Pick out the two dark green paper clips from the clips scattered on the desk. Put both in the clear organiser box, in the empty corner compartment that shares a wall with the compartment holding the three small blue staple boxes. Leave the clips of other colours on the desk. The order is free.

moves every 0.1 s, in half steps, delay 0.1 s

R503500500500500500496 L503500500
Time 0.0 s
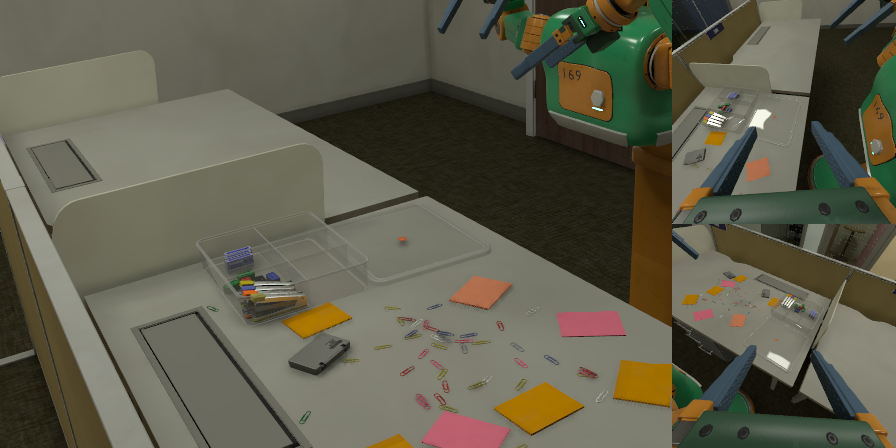C524 R550585651448561440421493561080e585593712 L569584573442562554570504571080e626589523

R497506495 L502506499502498499500
R487514485502498499491 L503514498506494498500
R475526469500494497500 L504526492512490496500
R464540457500492497489 L506538488518486494496
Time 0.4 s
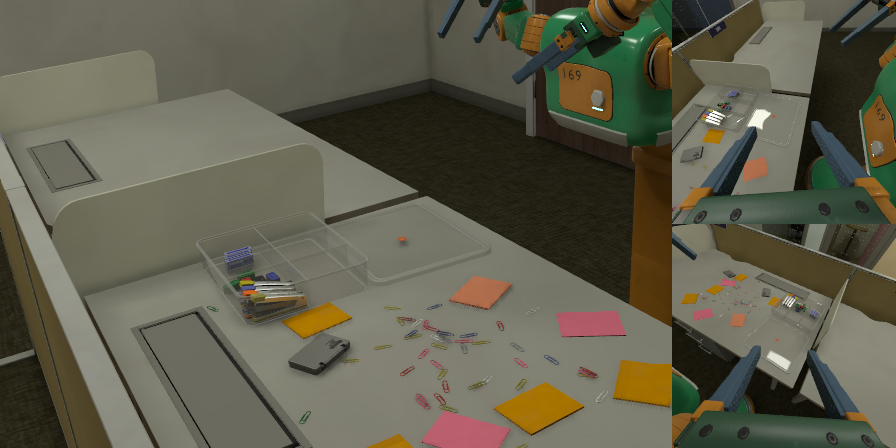C524 R547587649449562440420493560067e585593712 L569586573441560554568501573080e628590522

R456550448502490496500 L508546487524482493500
R451556442504488495500 L509552489526480491500
R452556443502488496488 L510552490525480490500
R458556449502490496500 L510550493522482489500e605410543
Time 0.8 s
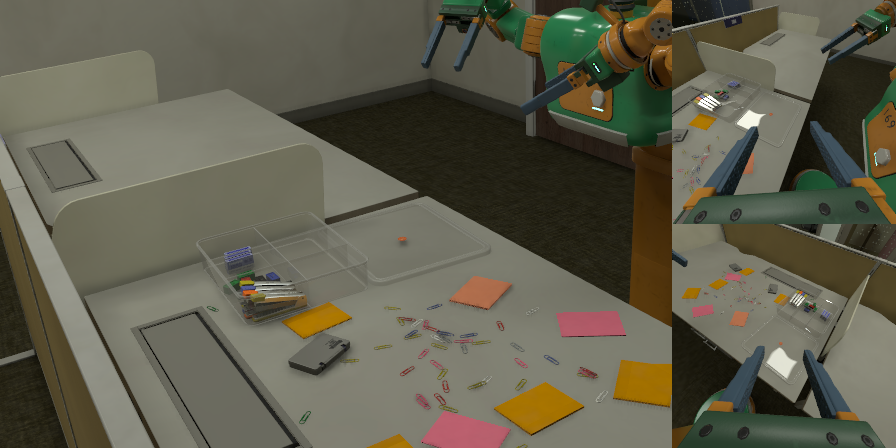C524 R535601635459565436414496551044e579591711 L571598570436553556555481581076e653590526

R462554451503490498487 L507548493521482492497e565422542
R462562446503490498500 L506550488524480493500e540458533
R463570441502488496485 L507554490527478490500
R470578440504486495500 L510556493527478490500
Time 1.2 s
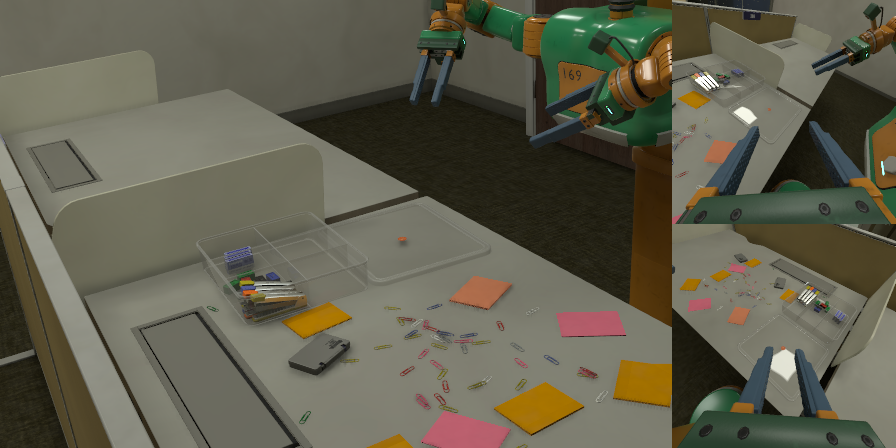C524 R528613625466568435410497544021e570589708 L572608569432548556544465583073e662579532

R478584442505486497492 L512556496527480490496
R483588448505488497500 L513558501527482490500
R485592454503490498500 L513558505530482491500
R485592462503492500500 L514558510530484491500
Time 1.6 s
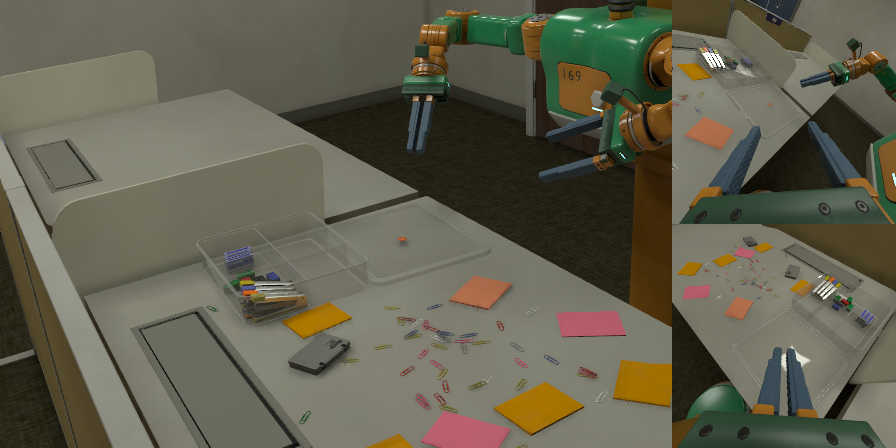C524 R523635611477572434405500533007e554592699 L573622568426537556528442576069e666582534

R485590469503496500493 L514558512529484492497
R485582476502498499500 L514556517529484492500
R487572482e480522472 L516558526530486491500
R490560485501500502500 L516558533530488491500
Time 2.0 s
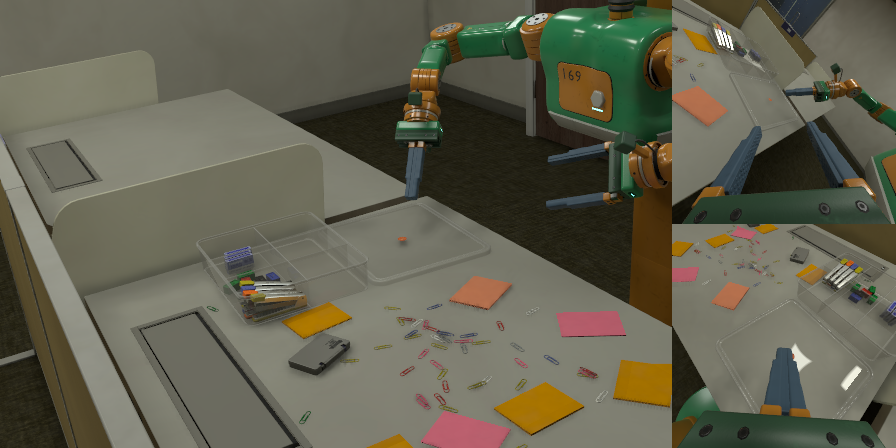C524 R520653605480573434404501529000e548598692 L576634572420527554516424562066e665589532

R492550489 L516558540531488492497
R494538492 L512558545531488492500
R497526495500500500500 L509560543531488492500e424546468
R499514498 L503562542530488494500e426568482
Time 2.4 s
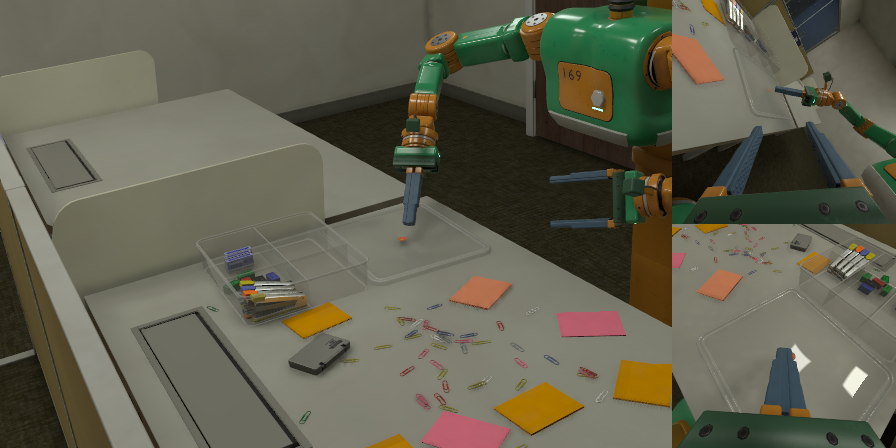C524 R518661603480573435404500529000e547602689 L577645579416518552509411545063e658596528

R500504500 L497558544530488494500e440582501
L492554545530488494500e456582517
L490550544529488496497e463582531
L487546541528490497500
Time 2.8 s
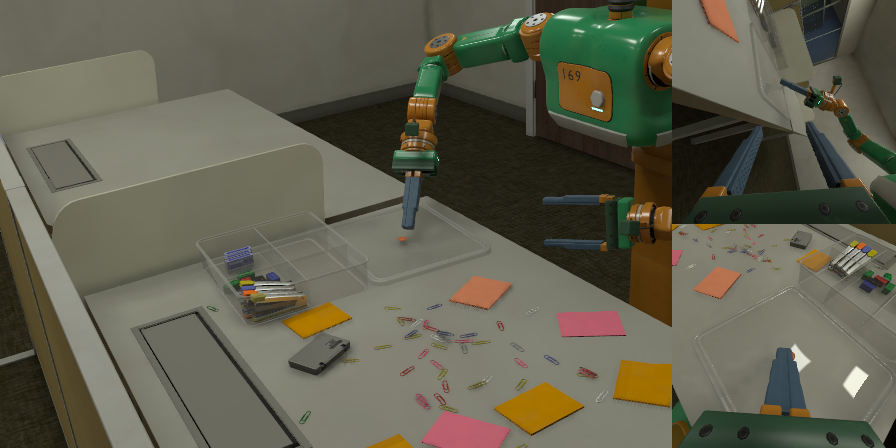C524 R518662603480573435404500529000e546602688 L576657588412509547503403523063e643613528

L483542539522492497500
L482534533518494497500
L484526526515496497500
L487520519512498496500
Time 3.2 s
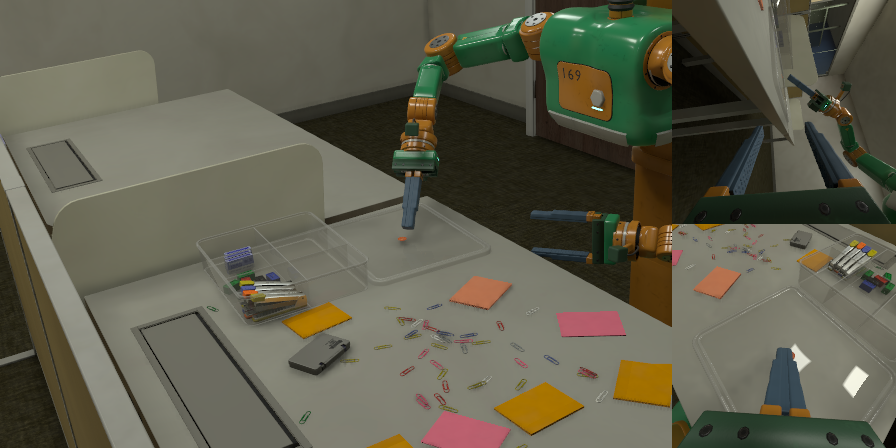C524 R518663603480573435404500529000e546602688 L571666597409501542501400504060e636629538

L490514514509498499500
L496508508
hold
L503500500
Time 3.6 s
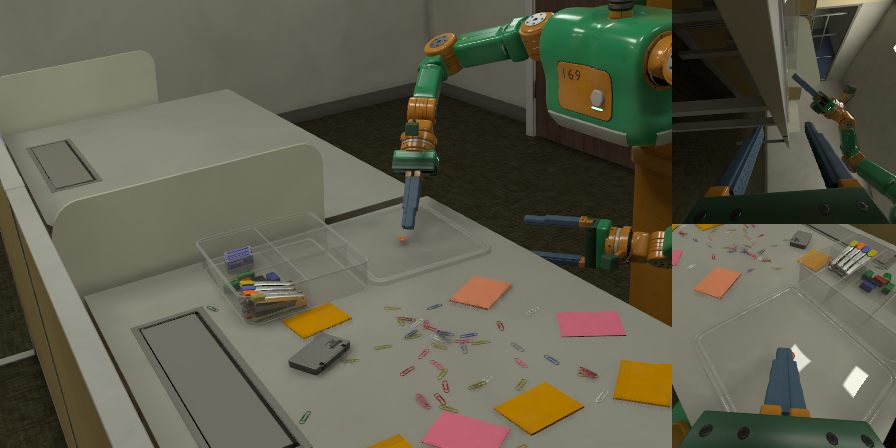C524 R518663603480573435404500529000e546602688 L569668599409500541500400500060e634632541

hold
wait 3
L504502499
hold
L502500499
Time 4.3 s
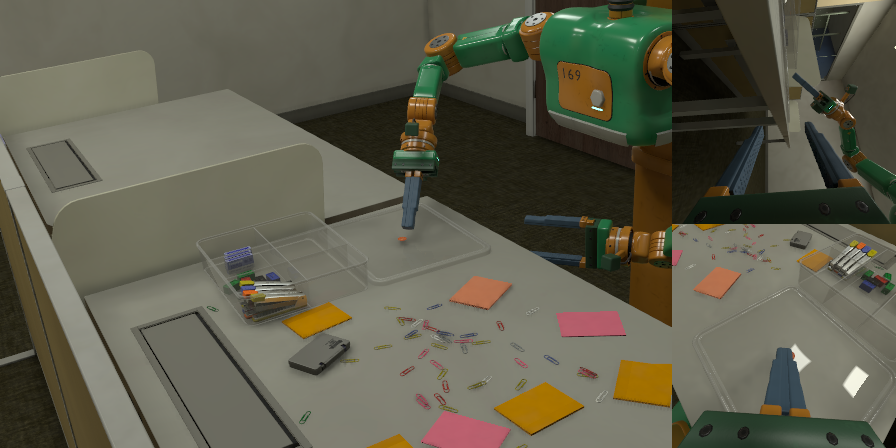C524 R518663603480573435404500529000e546602688 L570669599409500541500400500060e634632541

hold
hold
R503502500
R503506500
R502508499
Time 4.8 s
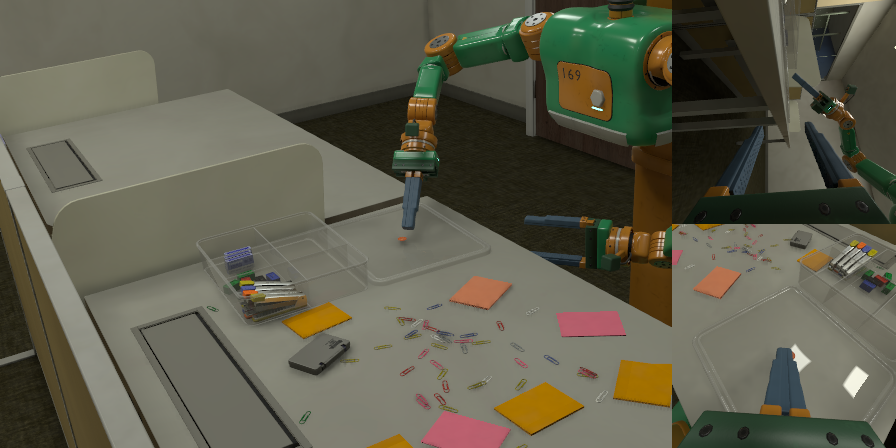C524 R518663603480573435404500529000e546602688 L570669599409500541500400500060e634632541

R502510499
R503508500
R503506500
R501506502
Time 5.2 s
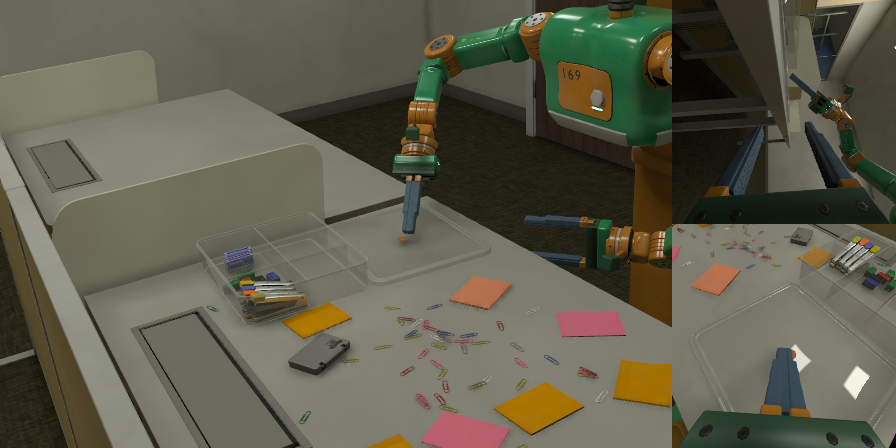C524 R518665603480573435404500529000e546603687 L570669599409500541500400500060e634632541

R500506500
R502506499
R503504500
R503500500
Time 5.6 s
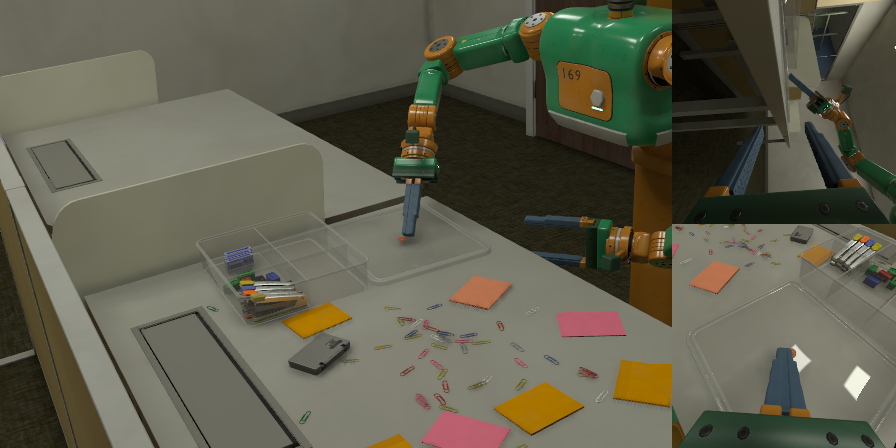C524 R518666603480573434404500529000e546604687 L570669599409500541500400500060e634632541

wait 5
R503502500
R503504500
hold
hold
R511504505
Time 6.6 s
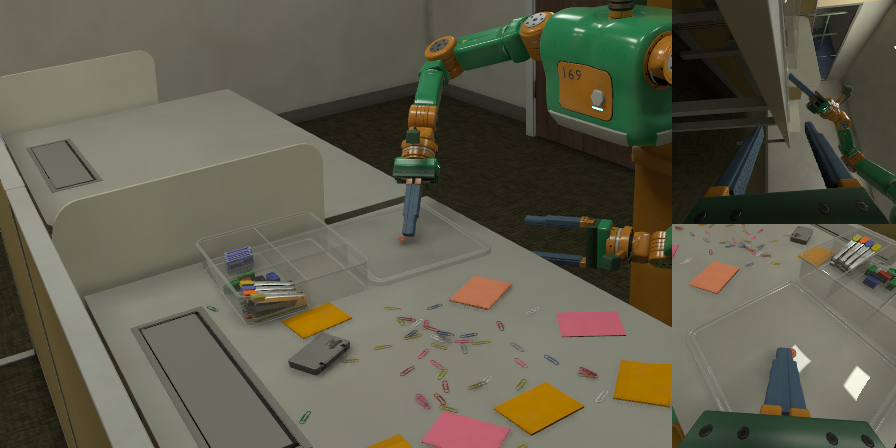C524 R518666603480573434404500529000e546604687 L570669599409500541500400500060e634632541

R520504510
R528504515
R536504519
R541506523
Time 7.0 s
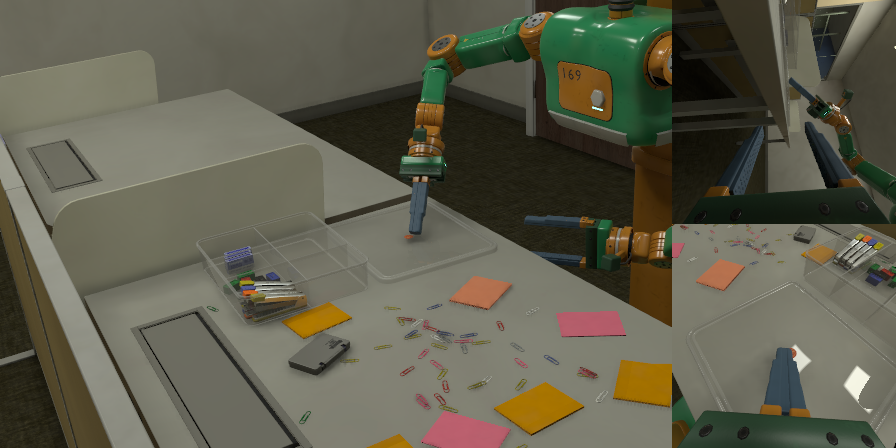C524 R522666605480572434404500529000e548604689 L570669599409500541500400500060e634632541

R542506521
R542506521
R542506521
R539506521503500498500
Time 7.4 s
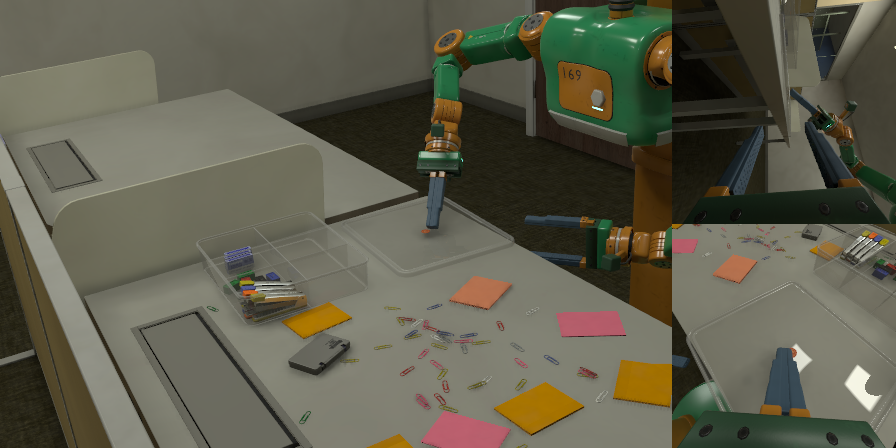C524 R531666610480572434404500529000e552603695 L570669599409500541500400500060e634632541

R536506519
R532508517
R528508515
R524508513
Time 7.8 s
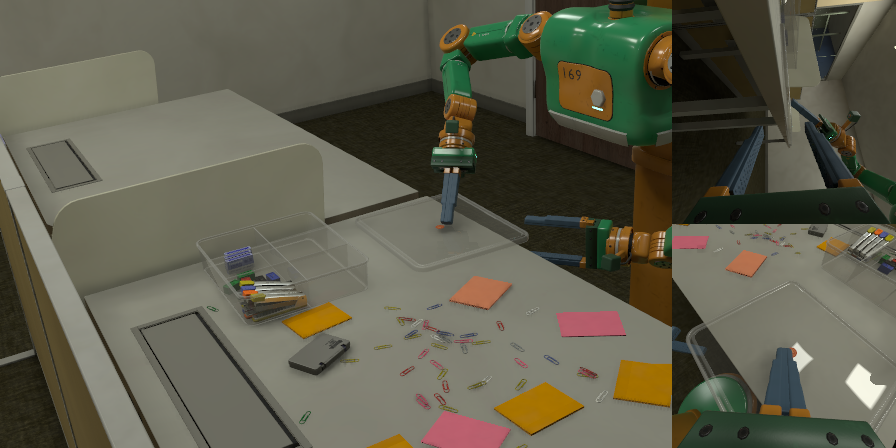C524 R538666613480572434404500529000e556601698 L570669599409500541500400500060e634632541

R520508510
hold
hold
hold
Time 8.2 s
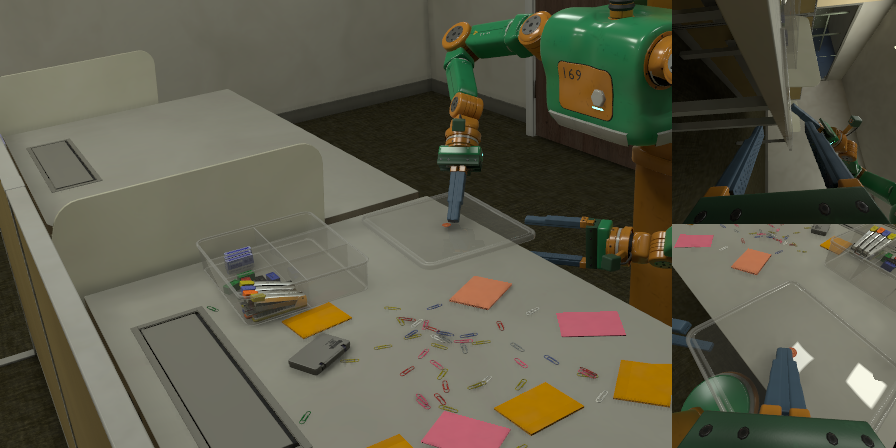C524 R540666615480572434404500529000e557600700 L570669599409500541500400500060e634632541

R503490500 L493496505500500500489
R497470500 L485494510500500500475
R487442495501502502500 L480492514
R477422492498506501510 L479492515500500500490
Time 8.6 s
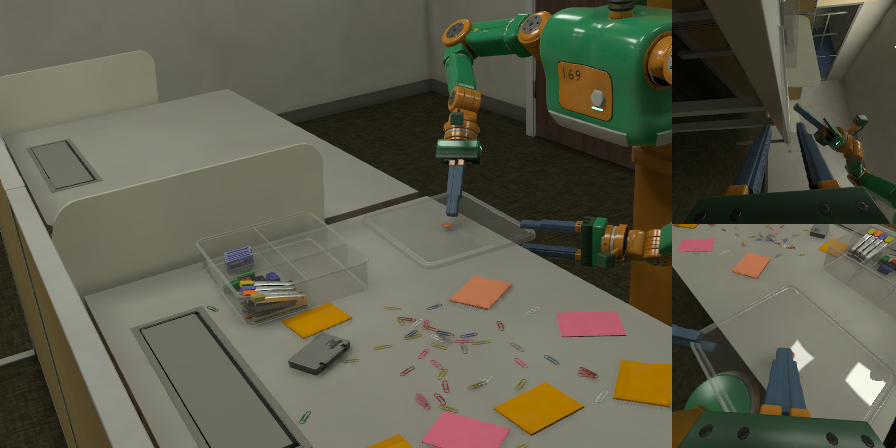C524 R539661615480573435405500530000e557599700 L567668600409500541500400500035e634632541

R459412495496514501509 L482494513
R442412497496522501512 L489494508500500500482
R428420499495530503500 L495496503
R421430502493536505508
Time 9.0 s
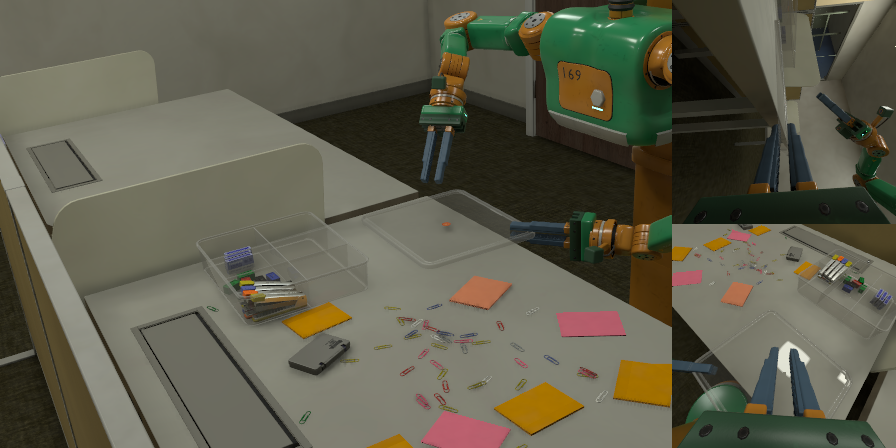C524 R529643614471572437409500542016e558594701 L564666603409500541500400500009e632633542

R419434504492538506500 L500502500500500500497
R422438504492536506506
R429444504493532505500
R439450504495530503504 L503500500
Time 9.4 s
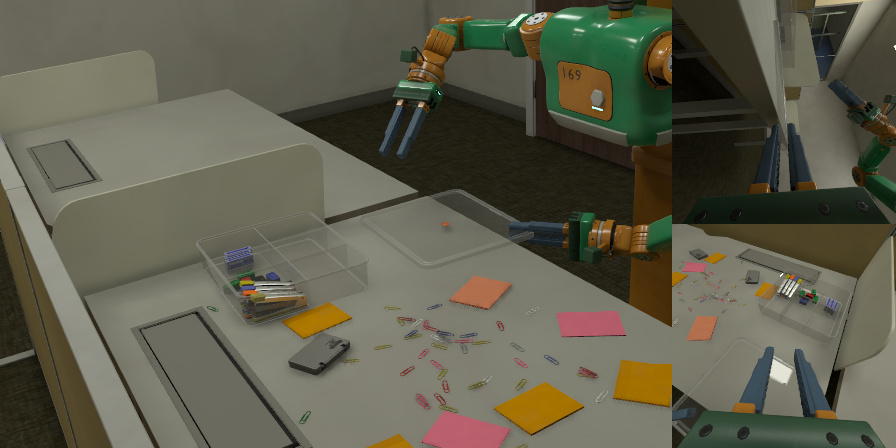C524 R511629615453568444423500564029e553594698 L563666603409499541501400500009e631633542

R448458503496526505500e477492477 L503494500
R458464503496520505500e482492478 L503490500
R470472502498516504500 L502484499
R481482501498510504500 L502478499
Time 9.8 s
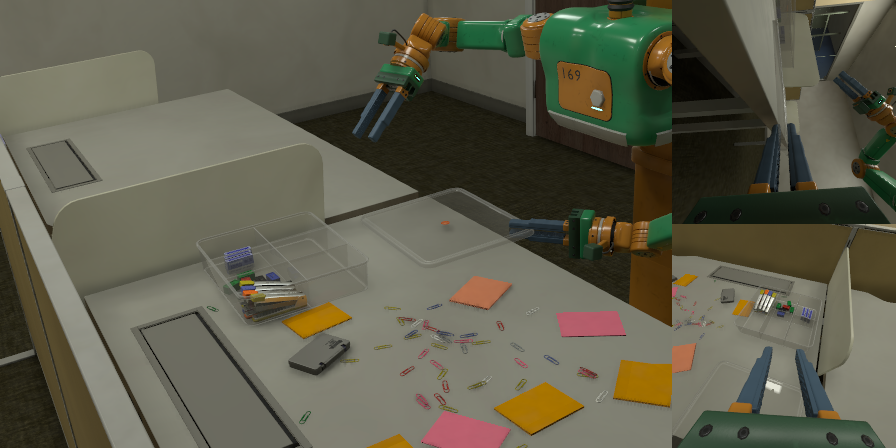C524 R499620615442566452436500577033e548593692 L563664603409500541500400500009e632632541

R491490501500506503500 L503476500
R498496501500502503503 L503478500
hold
R503500500500500500500 L502496499
